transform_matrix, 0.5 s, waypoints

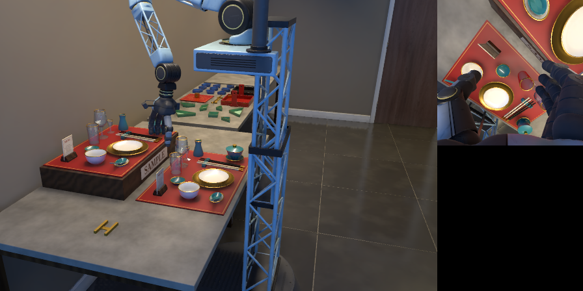R 364 107 242, 10 6 -99, 65 -76 2, 120, tips 0 -72 176, 30 71 178, 0 71 178, -30 71 178. Base. Camera -301 1576 826, 25 -90 -37, -96 -27 2
matrix: 0.750 0.654 0.103 0.364 0.651 -0.756 0.062 0.107 0.119 0.020 -0.993 0.242; gripper: 0.120; thumb: 0.000 -0.072 0.176; index: 0.030 0.071 0.178; middle: 0.000 0.071 0.178; ring: -0.030 0.071 0.178
base: 0.000 0.000 0.000

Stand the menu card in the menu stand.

matrix: 0.623 0.783 0.003 0.372 0.783 -0.623 0.004 0.086 0.005 -0.001 -1.000 0.269; thumb: 0.000 -0.073 0.176
